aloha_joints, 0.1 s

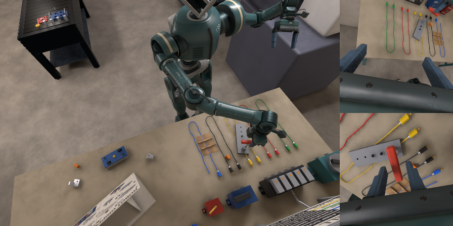R joints 86 9 -83 46 -97 91 -14, 613 -94 161, 1 -1 -100, 78 -63 1, 37. L joints -11 60 53 133 -80 91 10, 343 339 321, 58 -45 -68, -42 -88 23, 110. Torso joints 485. Base. Camera 700 -551 1025, -45 22 -87, 55 83 -7
[-0.201, 1.048, 0.923, 2.323, -1.392, 1.587, 0.182, 1.00, 1.506, 0.155, -1.457, 0.806, -1.701, 1.596, -0.243, 0.33, 0.485, 0.000, 0.000, 0.000]

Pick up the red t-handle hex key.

[-0.201, 1.048, 0.923, 2.323, -1.392, 1.588, 0.182, 1.00, 1.467, 0.154, -1.471, 0.802, -1.716, 1.555, -0.243, 0.33, 0.485, 0.000, 0.000, 0.000]
